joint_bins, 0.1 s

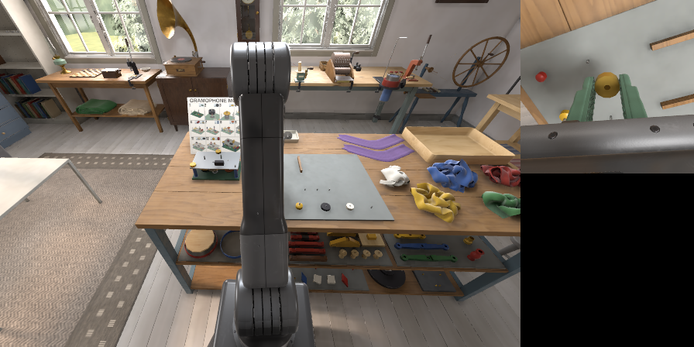R joints -5 40 75 0 64 -74, 607 -14 146, 0 0 -100, 98 -19 0, 27. Torso joints 430. Base. Head 3 41. Camera -84 4 679, 75 3 -66, 5 -100 0

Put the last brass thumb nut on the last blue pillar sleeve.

123 129 125 128 130 98 0 128 128 128 128 128 128
